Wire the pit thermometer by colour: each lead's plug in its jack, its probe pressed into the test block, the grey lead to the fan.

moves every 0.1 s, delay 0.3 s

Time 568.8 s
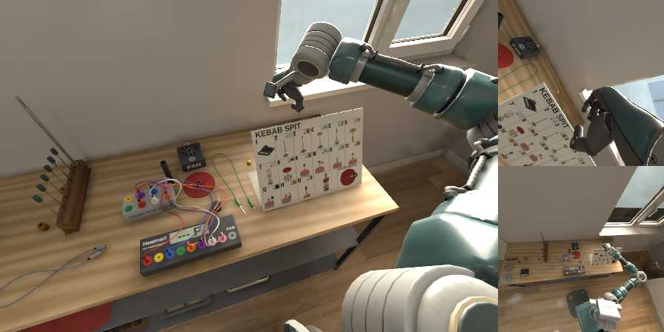C550 R524591383530594518447501585016t517525606i517568608m506544574r490540566l478539559e592551307

B488469574
B488467579
B487466582
B487465585
B487464588
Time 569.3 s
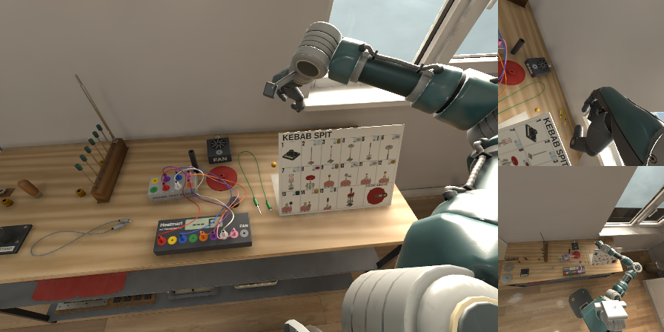C550 R524591383530594518447501585016t517525606i517568608m506544574r490540566l478539559e591551310

B487463589
B487463589
B487464588
B487465586
B487466582
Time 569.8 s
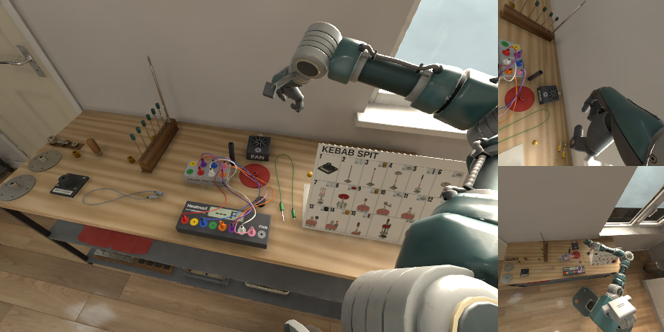C550 R524591383530594518447501585016t517525606i517568608m506544574r490540566l478539559e591551307

B487468578
B488470573
B489473567
B491476560
B492479552
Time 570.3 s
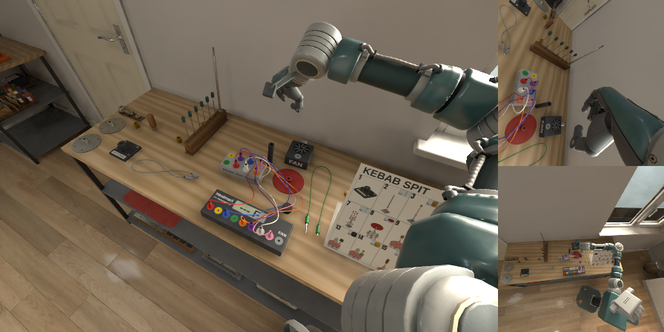C550 R524591383530594518447501585016t517525606i517568608m506544574r490540566l478539559e591550307

B493482544
B494486535
B495490526
B497494516
hold
